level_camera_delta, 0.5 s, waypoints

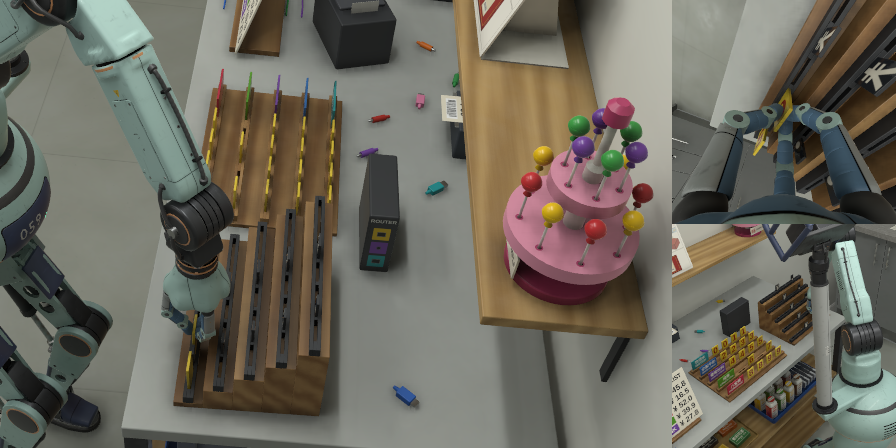R -77 1243 914, 0 100 0, 100 0 -1, 0, tips 0 -9 146, 5 5 145, -5 5 146. Base. Camera 2132, 8 73 68, 99 -11 0

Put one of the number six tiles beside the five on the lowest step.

R500506500500500500529t500520487i478485480m522485480
